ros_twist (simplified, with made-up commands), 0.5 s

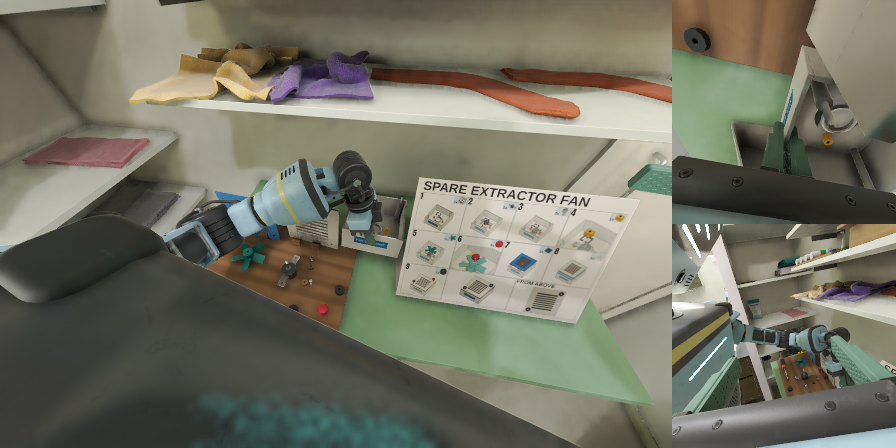R 295 -142 1306, 3 100 -7, 100 -2 5, 110. L 490 98 951, 5 -30 -95, 99 16 0, 4. Base. Camera 115 32 1418, 61 27 -74, 41 -91 0

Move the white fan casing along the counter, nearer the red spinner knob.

right_twist: {linear: {x: 0.000, y: 0.000, z: 0.000}, angular: {x: 0.00, y: 0.00, z: 0.00}}
right_gripper: {position: 0.110}
left_twist: {linear: {x: -0.084, y: 0.002, z: 0.001}, angular: {x: 0.00, y: -0.01, z: -0.30}}
left_gripper: {position: 0.000}
cmd_vel: {linear: {x: 0.000, y: 0.000}, angular: {z: 0.000}}
